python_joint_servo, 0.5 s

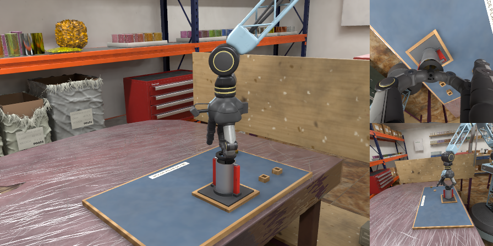R joints -8 37 13 101 -14 44 73, 702 202 156, 0 -3 -100, 72 -69 2, 10, tips 0 -19 157, 30 108 171, 0 15 159, -30 96 176. Torso joints 509. Base. Camera 200 962 523, 63 -72 -29, -76 -65 -3
arm.servo_j([-0.147, 0.649, 0.229, 1.763, -0.243, 0.765, 1.269])
arm.gripper.move(0.010)
arm.move_thumb(0.000, -0.019, 0.157)
arm.move_index(0.030, 0.108, 0.171)
arm.move_middle(0.000, 0.015, 0.159)
arm.move_ring(-0.030, 0.096, 0.176)
torso.move(0.509)
base.move(0.000, 0.000, 0.000)

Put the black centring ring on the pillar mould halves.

arm.servo_j([-0.151, 0.661, 0.223, 1.768, -0.246, 0.746, 1.272])
arm.gripper.move(0.000)
arm.move_thumb(0.000, -0.007, 0.150)
arm.move_index(0.030, 0.107, 0.170)
arm.move_middle(0.000, -0.006, 0.147)
